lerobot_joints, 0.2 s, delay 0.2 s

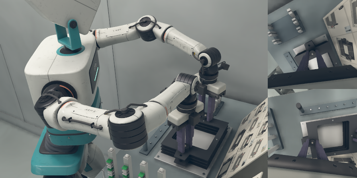R joints 107 40 -106 102 -78 83 -73, 462 -182 61, 0 0 -100, 74 67 0, 29. L joints 105 -4 -116 49 -60 80 90, 563 -9 60, 0 0 -100, 68 -74 0, 28. Torso joints 352. Base. Camera 348 -1000 828, -5 84 -53, 100 2 -6
{"right_j1.pos": 106.9, "right_j2.pos": 40.1, "right_j3.pos": -105.8, "right_j4.pos": 101.6, "right_j5.pos": -78.4, "right_j6.pos": 83.1, "right_j7.pos": -73.2, "right_grip.pos": 23, "left_j1.pos": 105.4, "left_j2.pos": -4.4, "left_j3.pos": -116.2, "left_j4.pos": 49.4, "left_j5.pos": -60.4, "left_j6.pos": 80.4, "left_j7.pos": 90.3, "left_grip.pos": 22, "t1.pos": 352.5, "forward.pos": 0.0, "left.pos": 0.0, "turn_left.pos": 0.0}

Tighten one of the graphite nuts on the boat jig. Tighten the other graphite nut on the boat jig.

{"right_j1.pos": 109.9, "right_j2.pos": 39.3, "right_j3.pos": -109.5, "right_j4.pos": 101.6, "right_j5.pos": -76.3, "right_j6.pos": 80.9, "right_j7.pos": -23.2, "right_grip.pos": 13, "left_j1.pos": 103.3, "left_j2.pos": -3.8, "left_j3.pos": -111.2, "left_j4.pos": 49.1, "left_j5.pos": -65.5, "left_j6.pos": 83.0, "left_j7.pos": 40.5, "left_grip.pos": 13, "t1.pos": 351.5, "forward.pos": -0.2, "left.pos": 0.0, "turn_left.pos": 0.0}
